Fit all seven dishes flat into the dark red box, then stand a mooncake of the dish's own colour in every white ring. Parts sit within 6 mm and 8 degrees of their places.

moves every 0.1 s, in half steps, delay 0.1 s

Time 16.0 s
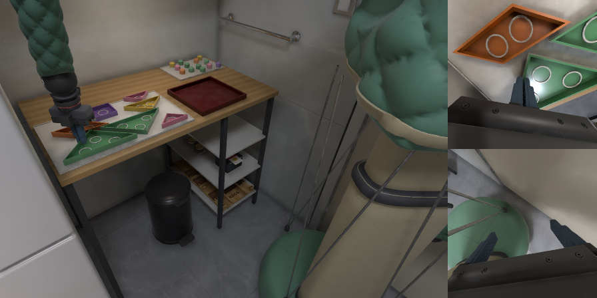C538 R691742409500592540600501499110e703585323 L388634425500600500600500493002e433468382

L537440531
L562460553
L578484568e497492517
L593498581499498497500
L599500587
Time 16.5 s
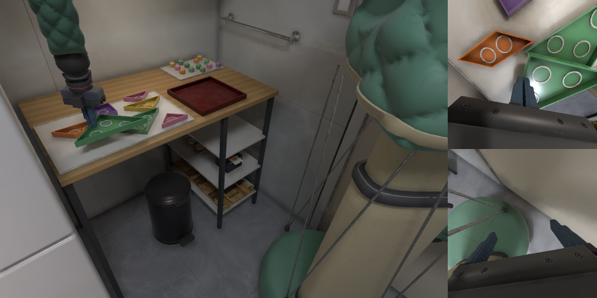C538 R691742409500592540600501499110e703585323 L399623434499600500600501493002e435459381

L606498589
L605496586500500500500
L607496587e488530528
L607496587e486538527
L606496589e485544529
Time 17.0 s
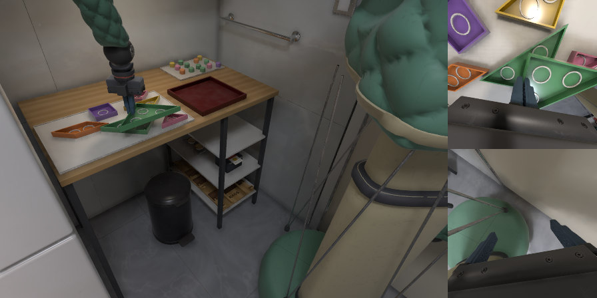C538 R691742409500592540600501499110e703585323 L422623454500600499600500494002e433462389

L604498590
L603500589500498500500
L602498587
L604496588
L604496588501500498500
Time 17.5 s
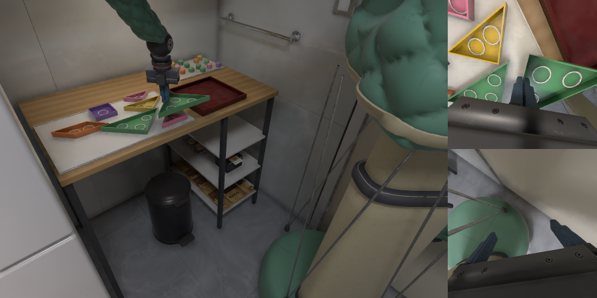C538 R691742409500592540600501499110e703585323 L451623480499600499600501495002e429475399

L605498586
L601498584
L593496579
L579498566
L562504549
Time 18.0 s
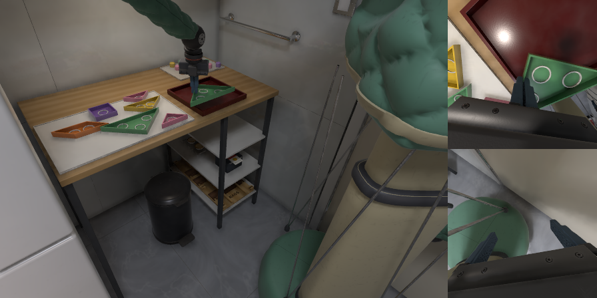C538 R691742409500592540600501499110e703585323 L477623502500600500600500495002e427493415

L540506531
L520504514
hold
hold
hold
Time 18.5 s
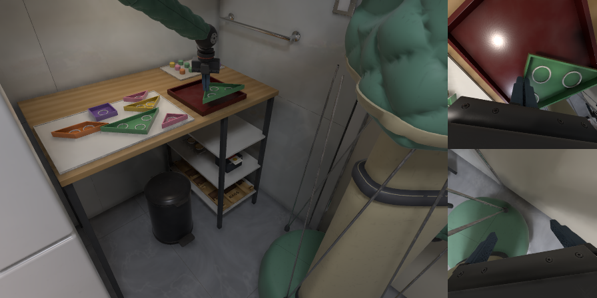C538 R691742409500592540600501499110e703585323 L486625510500600500600500495002e427501423

L503496499
L503496499500498500500
L504496498
hold
hold
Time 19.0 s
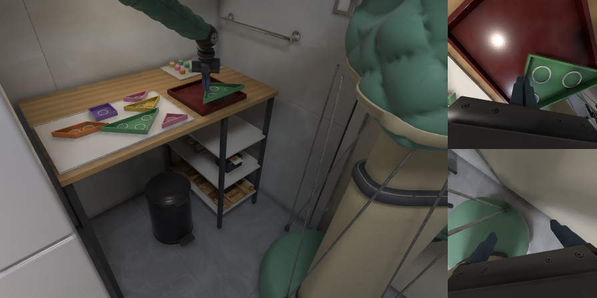C538 R691742409500592540600501499110e703585323 L486625509500600500600500496002e427501423

hold
L502516497
L500534496
L501536498
L502524501
L504518500
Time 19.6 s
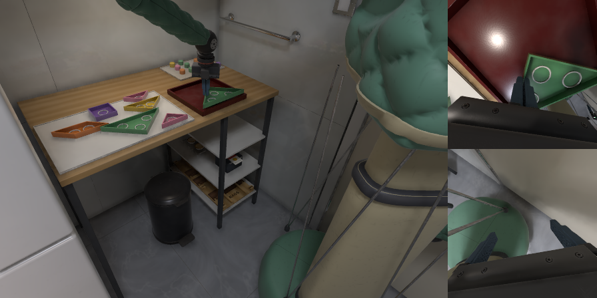C538 R691742409500592540600501499110e703585323 L486630509500600500600500496002e428503425

L504516498
L505512496
L505508496
hold
L501498498
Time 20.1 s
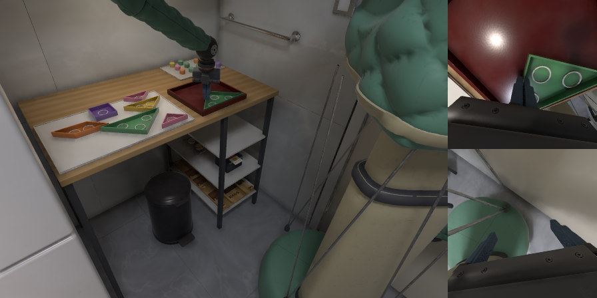C538 R691742409500592540600501499110e703585323 L487635509500600500600500496002e428506427

hold
hold
L503498499500500500514
hold
hold
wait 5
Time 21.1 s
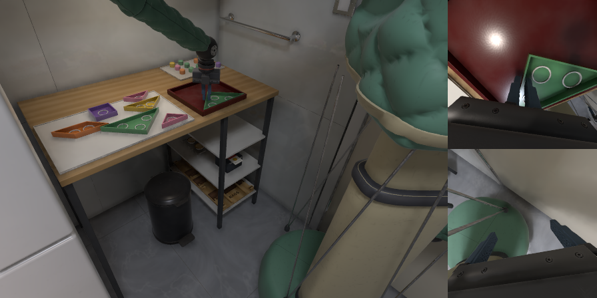C538 R691742409500592540600501499110e703585323 L487635509500600500600500496016e428506427

L501492498
L499472497
L497452493
L483444478
L466446459500502500500
